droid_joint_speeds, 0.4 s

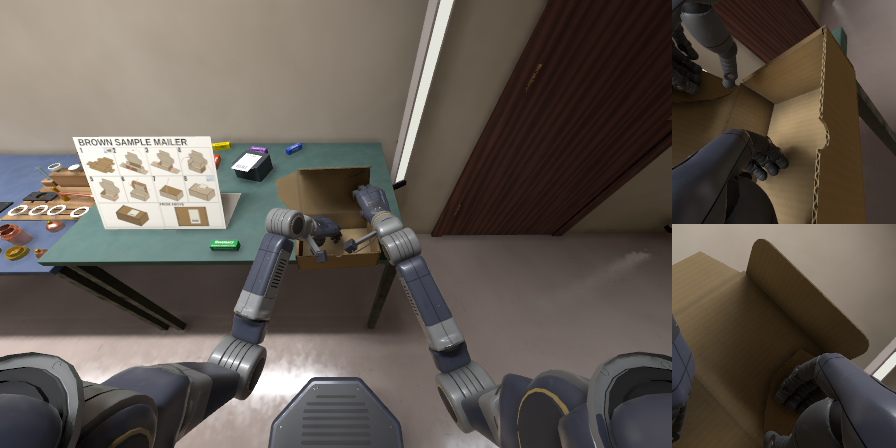R joints 21 17 -41 99 -2 -34 6, 605 -76 903, 67 9 -74, 69 29 66, 30, tips 15 24 125, 21 70 125, 4 69 125, -13 71 122, -27 72 109. L joints -9 25 -8 88 18 -77 -35, 530 33 797, 13 8 -99, -63 78 -2, 63, tips 13 -7 124, 21 -84 125, 4 -85 125, -13 -86 122, -28 -88 109. Torso joints 523. Base. Head 0 49. Camera 107 -1 1382, 66 0 -75, 0 -100 0

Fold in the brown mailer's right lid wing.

[0.35, -0.65, -0.03, 0.57, 0.29, -0.04, -0.70, 0.66, 0.000, 0.000, 0.000, 0.000, 0.000, 0.000, 0.000, 0.000, 0.000, 0.000, 0.000, 0.000, 0.000, 0.000, 0.000, 0.00, 0.00, 0.00, 0.00, 0.00, 0.00, 0.00, 0.36, 0.000, 0.000, 0.000, 0.000, 0.000, 0.000, 0.000, 0.000, 0.000, 0.000, 0.000, 0.000, 0.000, 0.000, 0.000, 0.000, 0.000, 0.000, 0.000, 0.00, 0.00]
